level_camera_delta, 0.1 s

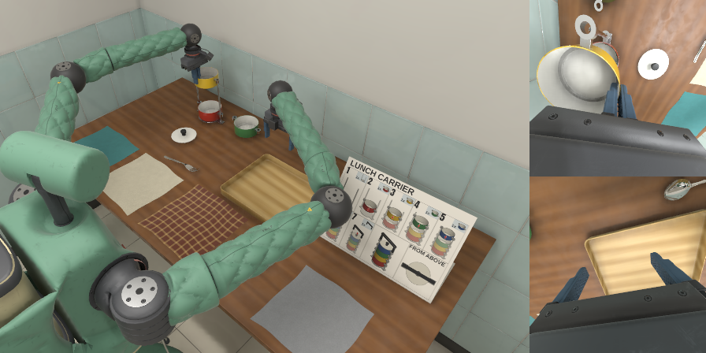R 49 983 1271, 0 100 0, 75 0 -67, 110. L -303 931 1635, 1 100 0, -66 0 -75, 4. Base. Camera 1931, 0 68 74, 100 1 0

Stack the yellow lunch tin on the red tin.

R500500500500500500500 L500505500500500500496 B500500500
